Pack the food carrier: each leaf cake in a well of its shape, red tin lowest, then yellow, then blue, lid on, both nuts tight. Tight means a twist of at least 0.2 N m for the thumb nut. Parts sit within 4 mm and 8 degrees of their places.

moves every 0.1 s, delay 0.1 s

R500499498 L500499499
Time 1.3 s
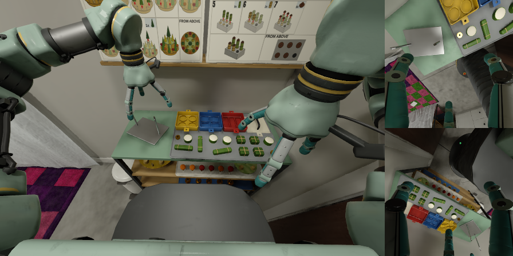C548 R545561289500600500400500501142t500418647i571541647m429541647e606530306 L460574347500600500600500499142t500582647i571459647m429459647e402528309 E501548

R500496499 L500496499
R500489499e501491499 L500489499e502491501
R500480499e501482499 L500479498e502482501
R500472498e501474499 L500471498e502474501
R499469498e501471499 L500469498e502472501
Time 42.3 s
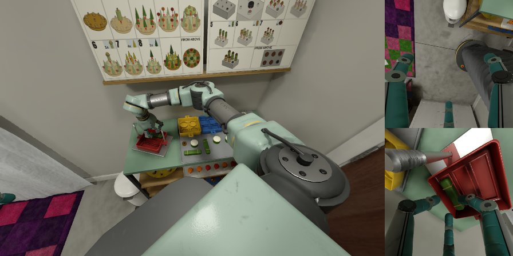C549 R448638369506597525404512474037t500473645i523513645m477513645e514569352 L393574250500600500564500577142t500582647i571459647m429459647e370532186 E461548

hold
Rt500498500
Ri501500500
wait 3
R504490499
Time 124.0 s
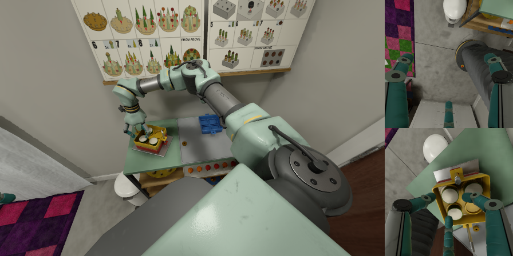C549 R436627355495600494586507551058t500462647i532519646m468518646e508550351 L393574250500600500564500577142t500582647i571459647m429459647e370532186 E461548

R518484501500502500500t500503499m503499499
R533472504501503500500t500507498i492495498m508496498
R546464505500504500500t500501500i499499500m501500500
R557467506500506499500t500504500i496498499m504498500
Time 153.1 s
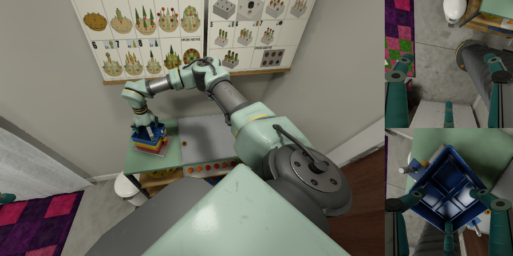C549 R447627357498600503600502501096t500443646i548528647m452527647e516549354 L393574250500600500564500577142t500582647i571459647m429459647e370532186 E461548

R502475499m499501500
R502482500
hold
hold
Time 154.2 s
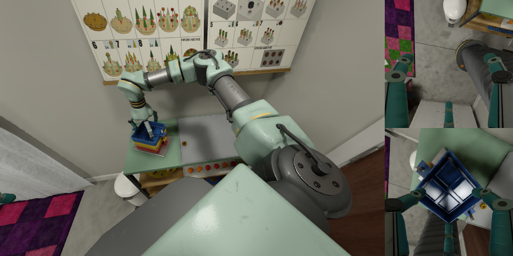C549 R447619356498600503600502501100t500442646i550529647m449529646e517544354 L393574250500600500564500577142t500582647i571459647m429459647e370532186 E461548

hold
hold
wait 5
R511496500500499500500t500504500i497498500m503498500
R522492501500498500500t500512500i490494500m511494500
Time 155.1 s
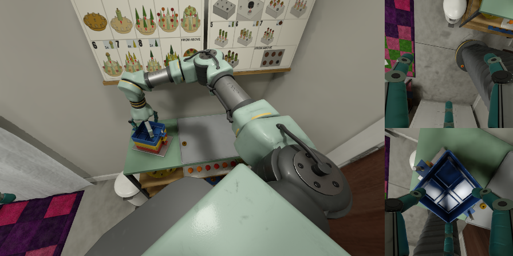C549 R447619356498600503600502501100t500442646i550529647m449529646e518544354 L393574250500600500564500577142t500582647i571459647m429459647e370532186 E461548

R541488504500497500500t500512500i490494500
R555487505499495500500i490494500m511494500
R566490506499494499500t500507500i490494500m510494500
R569494505499494499500t500507500i494496500m506496500
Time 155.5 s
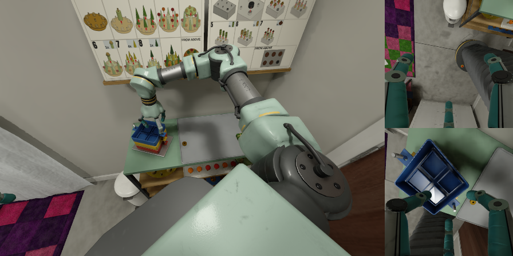C549 R461615358498600503600502505075t500454646i540523647m461523647e529542356 L393574250500600500564500577142t500582647i571459647m429459647e370532186 E461548

R569501505499494499500t500508499i491495498m509495498e562495499
R569506505499494499500t500502500i497499500m502499500e562500496
R568511505499494499500t500502500
R568513505500494499500t500511498i487492497m513493497
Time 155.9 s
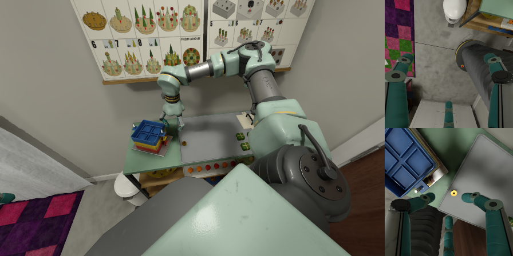C549 R485616360498600502599501513059t500461646i532519646m468518646e552539357 L393573250500600500564500577142t500582647i571459647m429459647e370532186 E461548

R567515505500494499500t500503500i499499500m501499500
R568516505500494499500t500507499i491494498m509495498
R567516505499494499500t500497502i505503502m495503502
R567516505499494499500
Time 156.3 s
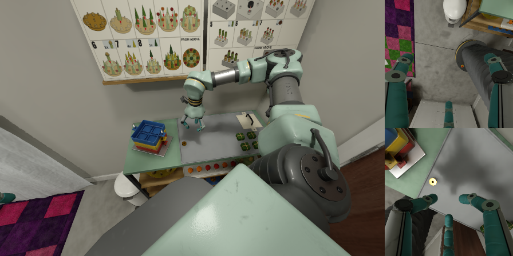C549 R508622362499600502598501520046t500467646i526515645m474515645e574543352 L393574250500600500564500577142t500582647i571459647m429459647e370532186 E461548

R567516505499494499500
R567515505500494500500t500498500i503502500
R567515505500494500500
R567515505500493499500
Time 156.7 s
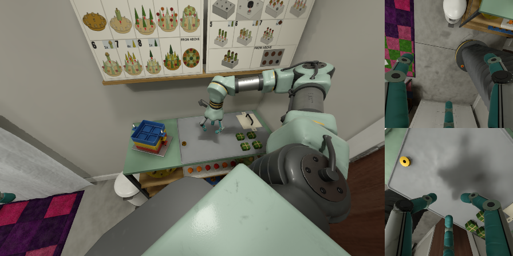C549 R531627365499600501596501527055t500464647i531518647m470518647e594548342 L393573250500600500564500577142t500582647i571459647m429459647e370532186 E461548

R567516505500494499500
R567516505500494499500
R564515505500494499500
R560513504500494499500
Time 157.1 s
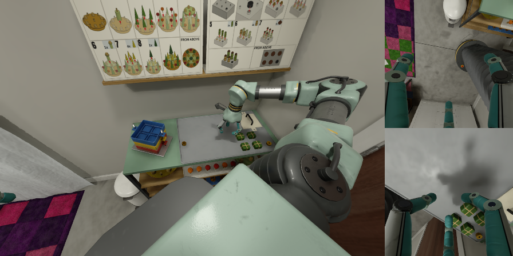C549 R554633367499600501594501534056t500464647i531518646m469518647e609554329 L392573250500600500564500577142t500582647i571459647m429459647e369532186 E461548

R551511503500495499500e519509474
R542509502500496499500e513509481
R529506502
R519503501
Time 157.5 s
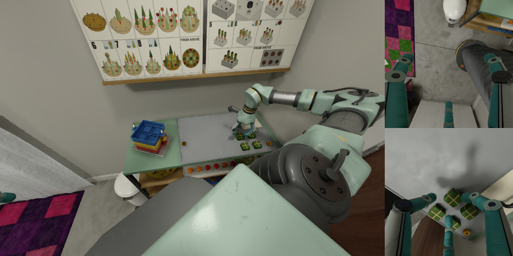C549 R572638368500600500592500540056t500464647i531518646m469518647e617558319 L392574250500600500564500577142t500582647i571459647m429459647e369532186 E461548

R510501500500499500500
hold
hold
hold
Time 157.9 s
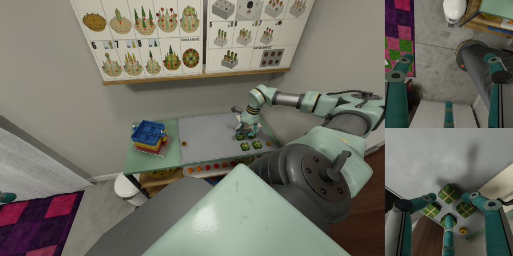C549 R576639369500600500591500541056t500464647i531518646m469518647e618559317 L392574250500600500564500577142t500582647i571459647m429459647e369532186 E461548

hold
hold
R499498499
R498497499
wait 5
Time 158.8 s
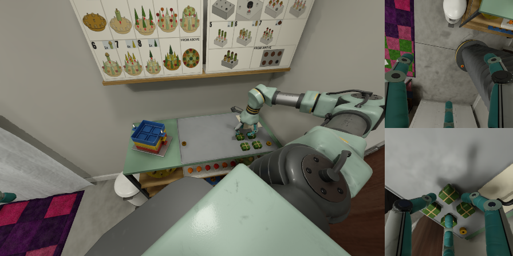C549 R575639369500600500591500541056t500464647i531518646m469518647e618558317 L392574250500600500564500577142t500582647i571459647m429459647e369532186 E461548

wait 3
R500505498
R500512498
R501520498
R501523499e493493512
R500520498
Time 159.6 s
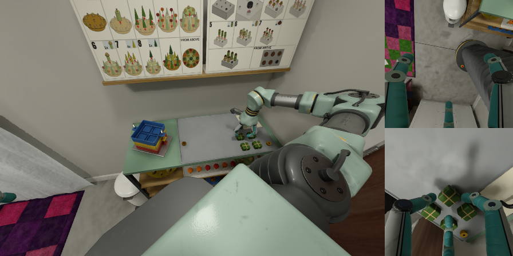C549 R575642369500600500591500541056t500464647i531518646m469518647e617558318 L392574250500600500564500577142t500582647i571459647m429459647e369532186 E461548

R500514498
R500507498501501500500
hold
hold
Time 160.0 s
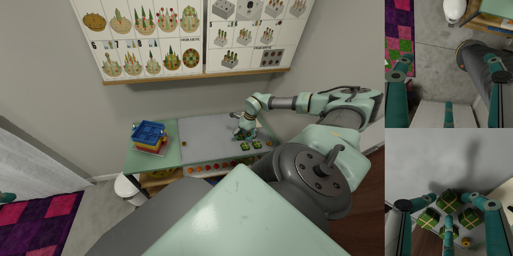C549 R575649368500600500591500541056t500464647i531518646m469518647e616557321 L392574250500600500564500577142t500582647i571459647m429459647e369532186 E461548

R500498499500500500500t500504500i497498500m504498500
Rt500505500i496498500m505497500
Rt500505500i496498500
Rt500505500i496498500m505497500
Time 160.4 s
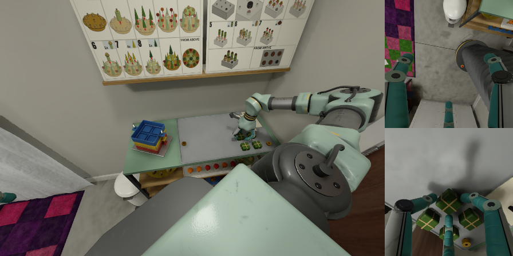C549 R575649369500600500591500540051t500467647i529517646m472517647e615557321 L392574250500600500564500577142t500582647i571459647m429459647e369532186 E461548

Rt500502499i499499499m502499499
Rt500505498i494497498m507496497
Rt500508497i490494496m511494495
Rt500509497i489493496m512493495
Rm511493496
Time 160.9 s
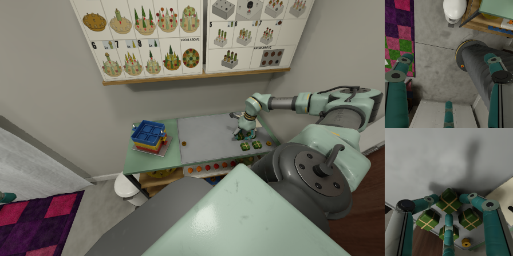C549 R575649369500600500591500541046t500469646i528516646m474515646e615557321 L392574250500600500564500577142t500582647i571459647m429459647e369532186 E461548

Ri489495497
hold
hold
R497491498
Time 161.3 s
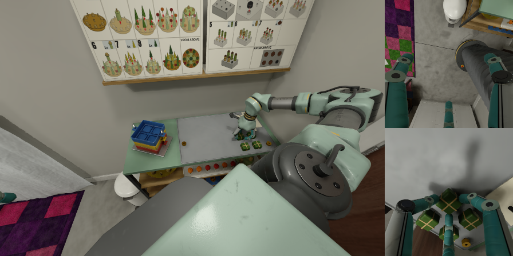C549 R575649369500600500591500541045t500469646i527515646m474515646e615557321 L392574250500600500564500577142t500582647i571459647m429459647e369532186 E461548

R492484498
R475478495499502499500
R458476493499504499500
R444476491498505499500
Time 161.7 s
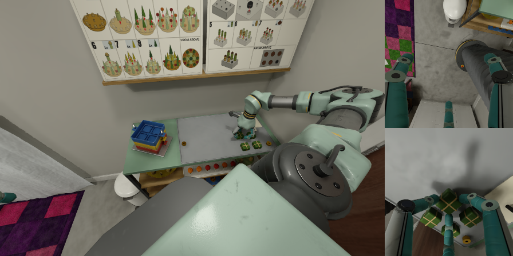C549 R572645368500600500592500540045t500469646i527515646m474515646e615556321 L392574250500600500564500577142t500582647i571459647m429459647e369532186 E461548

R439477491498506499500
R437478491498506499500
R437478490498506499500
R438477489498506499500
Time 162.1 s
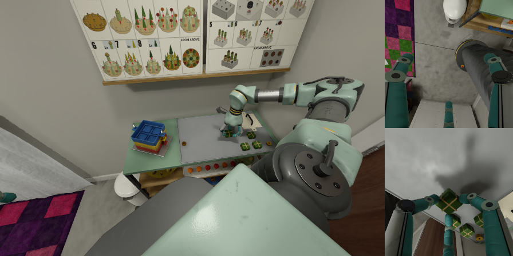C549 R552638365502600498594499534045t500469646i527515646m474515646e607554331 L392574250500600500564500577142t500582647i571459647m429459647e369532186 E461548

R438477489498506498500
R438477489498506498500
R437477490499506499500e448487532
R438478490499506499500e446485529
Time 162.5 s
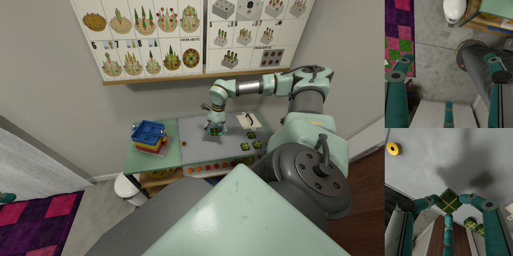C549 R530630362504600495596498527045t500469646i527515646m474515646e592551343 L392574250500600500564500577142t500582647i571459647m429459647e369532186 E461548

R438477490499506499500e444485526
R438477490498506499500
R438477490498506499500
R438478490498506499500
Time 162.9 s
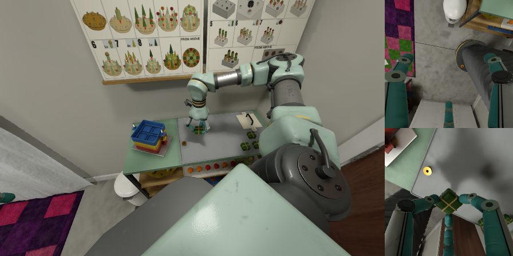C549 R509622359505600494598497520045t500469646i527515646m474515646e574545352 L393573250500600500564500577142t500582647i571459647m429459647e370532186 E461548

R438478490498505499500
R438478490498505498500
R438478490498505499500
R437481490499506499500
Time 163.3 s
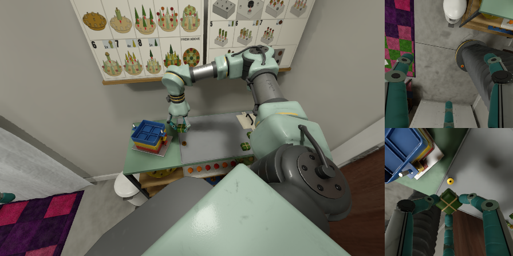C549 R487615356506599490599495513045t500469646i527515646m474515646e553542357 L393573250500600500564500577142t500582647i571459647m429459647e370532186 E461548

R438484490499506499500
R440491490499506498500
R444498491499505499500
R455507492499504499500
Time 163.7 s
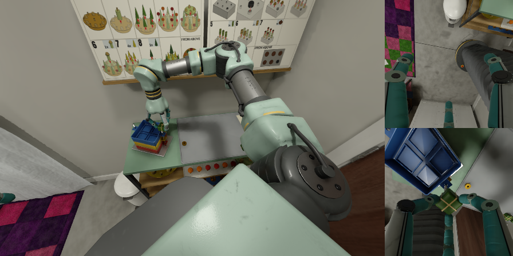C549 R465610352508599488600493506045t500469646i527515646m474515646e531539356 L393573250500600500564500577142t500582647i571459647m429459647e370532186 E461548

R466513494499503500500
R480514496500502500500
R489511498
R496506499
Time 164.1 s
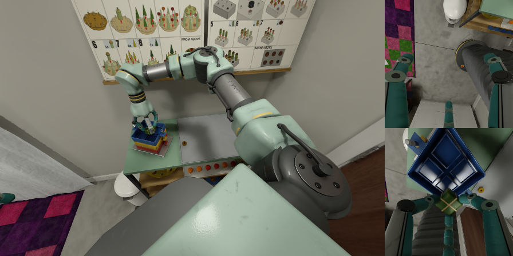C549 R452613350509599486600492502045t500469646i527515646m474515646e517542354 L393573250500600500564500577142t500582647i571459647m429459647e371532186 E461548

R500502500500501500500
hold
hold
hold
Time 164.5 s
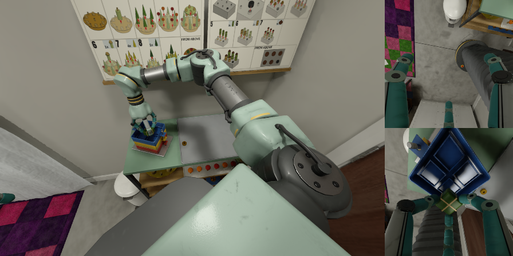C549 R450615350509599487600492501045t500469646i527515646m474515646e515544353 L393573250500600500564500577142t500582647i571459647m429459647e370532186 E461548

hold
hold
R503499500
Ri489496497m510494497
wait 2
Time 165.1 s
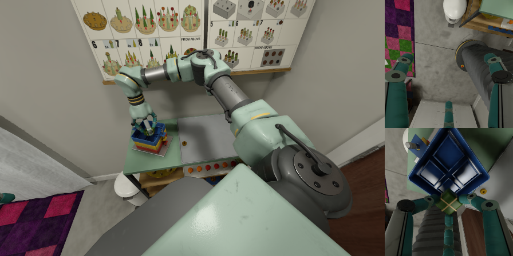C549 R451615350509599487600492501045t500470646i527516646m474515646e515544353 L393573250500600500564500577142t500582647i571459647m429459647e370532186 E461548

hold
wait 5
R502507499
R502515498i490494496m512494496
R502522498499499500500
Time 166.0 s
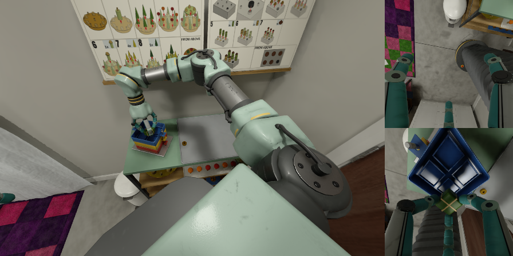C549 R451616350508599487600492501045t500470646i526516646m473515646e515544353 L393573250500600500564500577142t500582647i571459647m429459647e370532186 E461548

R502522499
R501518499
R501513499
R500507501
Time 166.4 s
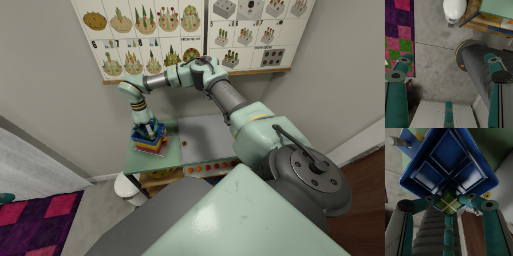C549 R451624350509599486600491502045t500470646i527516646m474515646e515549353 L393573250500600500564500577142t500582647i571459647m429459647e370532186 E461548

R500503502501501501500
R501503501503500502500
R502504499505500503500t500506498i492496497m509496497
R502503498t500502499i497499499m503499499
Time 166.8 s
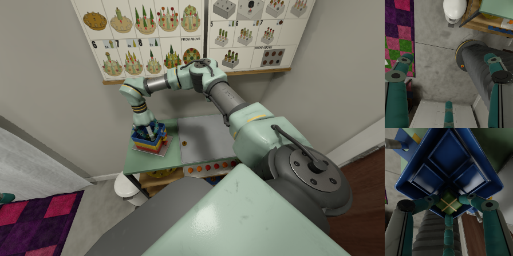C549 R450626350508599487600492501045t500470646i527516646m474515646e514550354 L393573250500600500564500577142t500582647i571459647m429459647e370532186 E461548

Rt500499500i501500500m499500500
Rt500498500i502501500m498501500
Rt500498500
hold
